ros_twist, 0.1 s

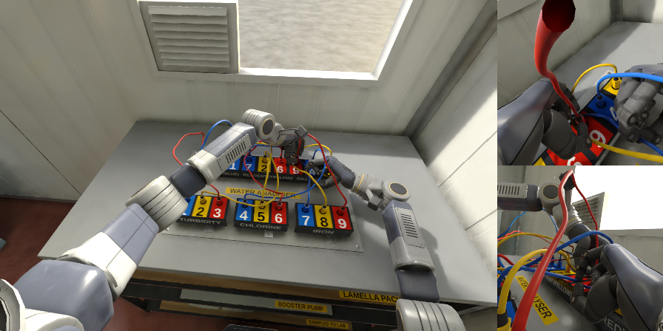R 570 -127 863, 9 84 -53, 60 38 71, 0, tips 19 37 107, 23 52 109, 7 45 63, -10 43 56, -22 42 51. L 640 -107 860, -14 -33 -94, -88 47 -4, 11, tips 17 -29 107, 18 -65 107, 7 -44 72, -10 -41 63, -22 -39 59. Base. Camera 113 6 1387, 68 6 -73, 9 -100 0

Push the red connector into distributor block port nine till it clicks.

right_twist: {linear: {x: 0.000, y: 0.000, z: 0.000}, angular: {x: 0.00, y: 0.00, z: 0.00}}
right_gripper: {position: 0.000}
right_thumb: {thumb_x: 0.000, thumb_y: 0.000, thumb_z: 0.000}
right_index: {index_x: 0.000, index_y: 0.000, index_z: 0.000}
right_middle: {middle_x: 0.000, middle_y: 0.000, middle_z: 0.000}
right_ring: {ring_x: 0.000, ring_y: 0.000, ring_z: 0.000}
right_little: {little_x: 0.000, little_y: 0.000, little_z: 0.000}
left_twist: {linear: {x: -0.001, y: 0.006, z: 0.046}, angular: {x: 0.06, y: 0.08, z: 0.00}}
left_gripper: {position: 0.010}
left_thumb: {thumb_x: 0.005, thumb_y: -0.011, thumb_z: -0.003}
left_index: {index_x: 0.000, index_y: 0.000, index_z: 0.000}
left_middle: {middle_x: 0.000, middle_y: 0.000, middle_z: 0.000}
left_ring: {ring_x: 0.000, ring_y: 0.000, ring_z: 0.000}
left_little: {little_x: 0.000, little_y: 0.000, little_z: 0.000}
cmd_vel: {linear: {x: 0.000, y: 0.000}, angular: {z: 0.00}}
